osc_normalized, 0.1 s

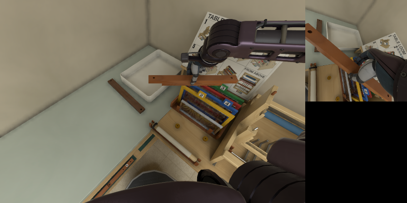R 430 -212 1135, -17 3 -98, 97 -17 -17, 24, tips 13 21 104, 20 57 105, 6 57 105, -9 35 47, -18 35 43. Base. Head -10 56. Camera 120 -12 1487, 55 -10 -83, -17 -99 0

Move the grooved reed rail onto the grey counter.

[0.000, 0.000, 0.000, 0.000, 0.000, 0.000, 0.78, 0.000, 0.000, 0.000, 0.000, 0.000, 0.000, 0.000, 0.000, 0.000, 0.000, 0.000, 0.000, 0.000, 0.000, 0.000, -0.021, 0.018, 0.019, 0.000, 0.000]
